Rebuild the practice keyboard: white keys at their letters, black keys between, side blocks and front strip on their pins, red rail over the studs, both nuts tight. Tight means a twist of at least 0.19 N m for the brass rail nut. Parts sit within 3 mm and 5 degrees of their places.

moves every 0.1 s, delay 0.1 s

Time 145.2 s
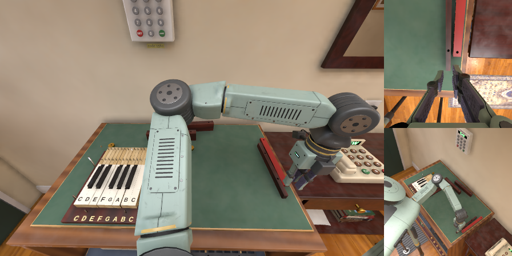C539 R575601311500600500600500500019e486545329

hold
hold
R500511501
R501522501
R501530501
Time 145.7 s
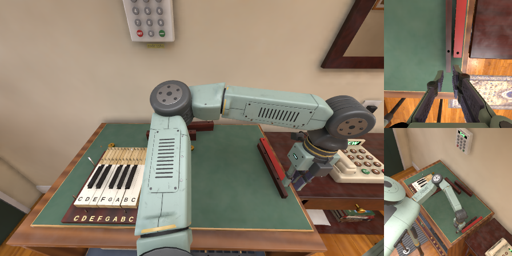C539 R575606312500600500600500500019e486547329

R500532500
R500524500
R500514500
R500506500
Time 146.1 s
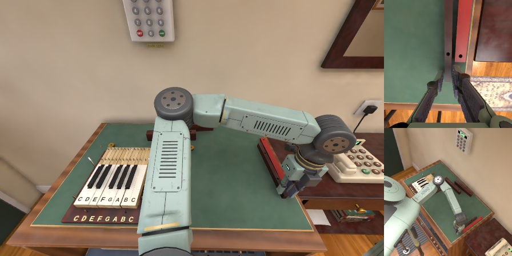C539 R575617312500600500600500500019e487551331

hold
hold
R500500500500501500481
hold
hold
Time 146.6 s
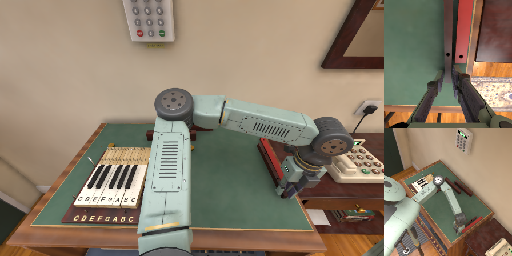C539 R575617312500600500600500499017e487551331

hold
hold
hold
hold
